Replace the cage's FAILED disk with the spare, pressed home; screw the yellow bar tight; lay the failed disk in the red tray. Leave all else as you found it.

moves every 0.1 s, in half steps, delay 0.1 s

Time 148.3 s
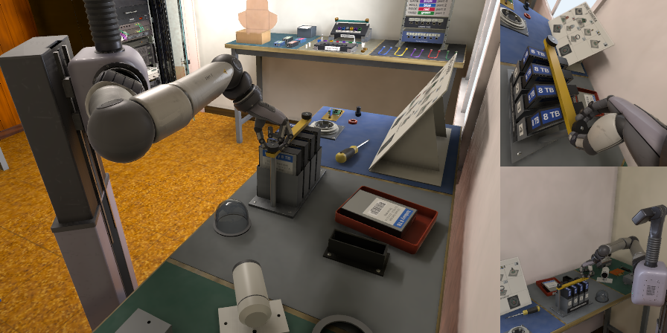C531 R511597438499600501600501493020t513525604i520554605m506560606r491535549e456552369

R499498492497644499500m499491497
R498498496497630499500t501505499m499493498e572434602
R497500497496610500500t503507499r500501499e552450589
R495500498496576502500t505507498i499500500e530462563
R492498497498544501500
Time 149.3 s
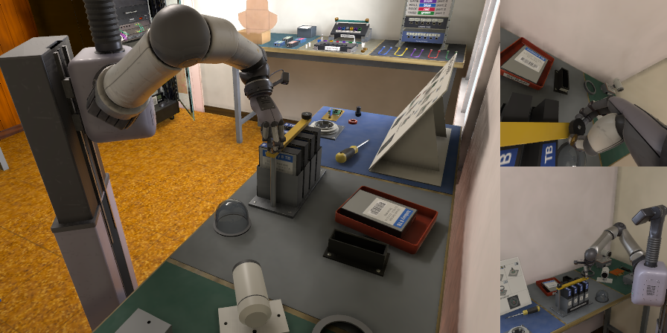C531 R512597437500600500533500406022t512522604i520555605m505556605r491536547e474528394

R499500503498522501500t506518495i498492498m500492497r500499501e503480523
R498500501500544500500t507521493i498491497m499491496e505470541
R498498501500568500500t507522493i498490497m499489496e501452563
R498498501500582500500r500501499e502452571
R496498502500582500500e501456572
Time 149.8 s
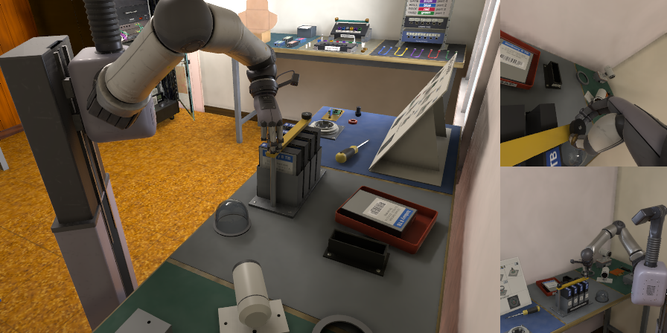C531 R512597437500600500508500400020t510523604i520554605m505556605r491536548e475524400

R496498502500570500500e498466562
R496498502500544500500
R494498502t512521493m499488495
R494498502500508500500
Rt514522493i498492498
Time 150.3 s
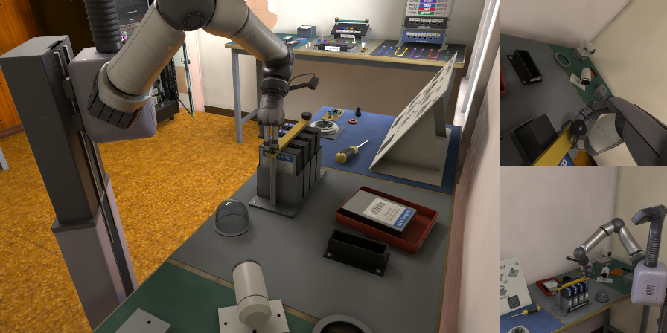C531 R512597436500600500471500404019t508523604i520553605m505556605r491537547e475517411

hold
Rt513521493
Rt507510498i499496499m500494498
Rt499500500i500500499m500500501
Rt500498500i500502500m500502500
Rt500497500i500503500m500503500
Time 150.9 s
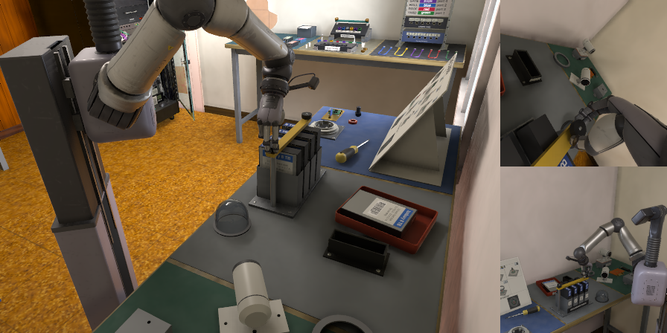C531 R512597436500600500471500404021t507522604i521554605m505557606r491537547e475517411

Rt501497500i500504500m500504499
Rt502491500i500510500m500508500r500499502
Rt503493500i499511500m500506500r500499504
Rt504495500i499508500r500499505
Ri499503500r500499505
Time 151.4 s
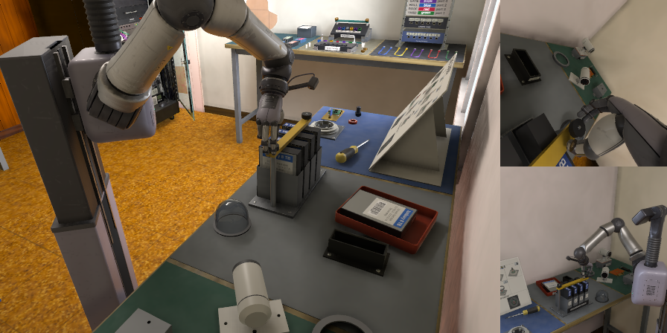C531 R512597437500600500470500405039t509514604i520565605m505565605r492536549e475517411

Rt502499500r500499504
R498488501i500499500r500499503
R499472503500496500500t501501500m500499500r500499503
R501462506500472500500t501503500m500498499
R503462512500436500500t501511499i500496500m500495499r500500499e473482483
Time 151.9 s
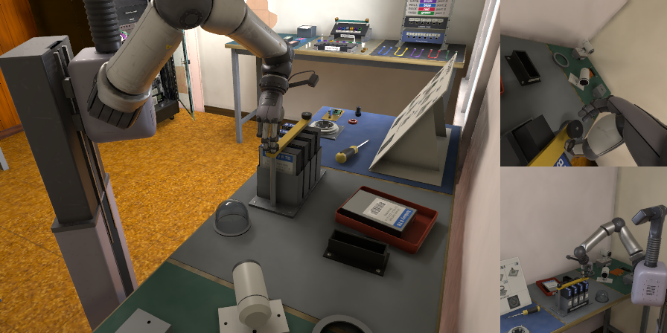C531 R512594436500600500472500404040t512513604i520566605m505565605r492534555e474517411

R507472521500404500500t501504500i500498500m500498500r500500499e471486473
R513480529500388500500t501511498i500494499m500494499r500500498e472492466
R517488539500382500500t500495500i500500501m500501500r500500501e475500463
R522492545499380498500i500501501e479508457
R524494551499378498500t499493501e481516452
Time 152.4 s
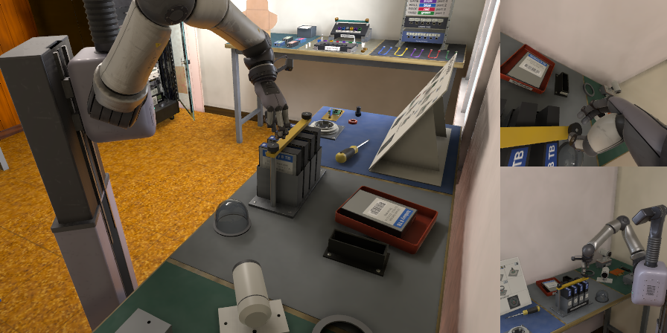C531 R514590442499600500542501409028t513521603i520562605m505561604r492534554e468514406

R525494552500378500500i500501500m500502501e485524445
R526494554500380500500e487532440
R526494554502380499500e493540438
R527496556502380499500e498548440
R526498554500378500500e503552446
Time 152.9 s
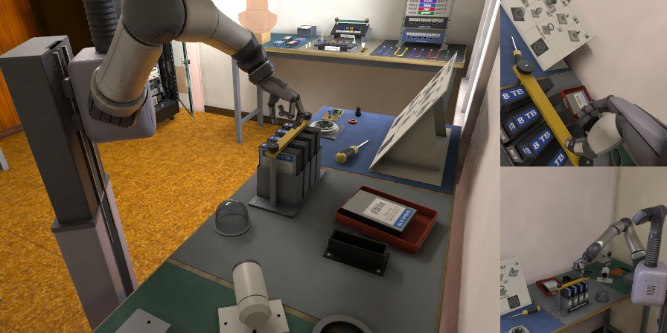C531 R520589453499600500597501476036t512515604i520564606m505564605r492534555e465519395

R526498554500378500500e510554458
R528498553502380499500e520554470
R528498553502380499500e532554484
R529500553502380499500e548558499
R530500554502380499500e559558516
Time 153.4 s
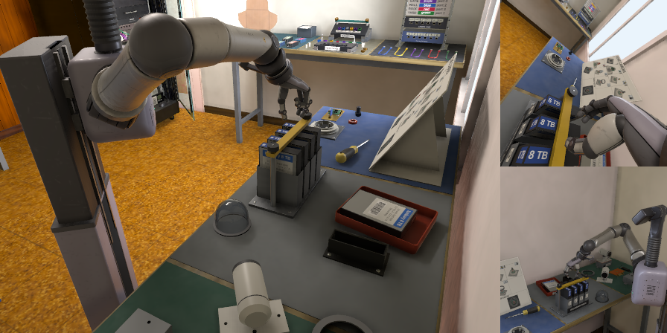C531 R526588464499600499579501561036t512515604i520564606m505564605r492534555e468530387

R530500554502378499500e572562534
R528502555502378499500
R526502554504376498500
R525502552504376498500
R522502550504376498500
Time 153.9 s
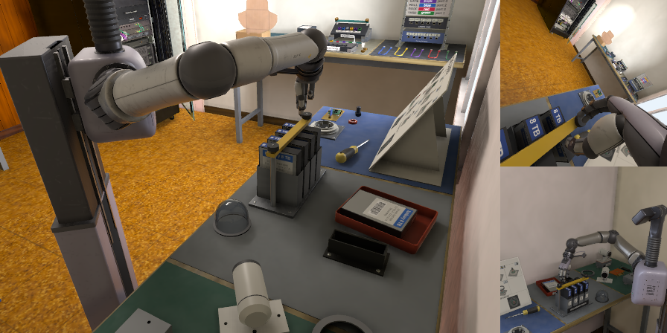C531 R532589475499600499503501600036t512515604i520564606m505564605r492534555e483542395

R519506544502378499500
R517508539502382499500
R510510528502396499500
R505508517502416499500
R501504508500444500500
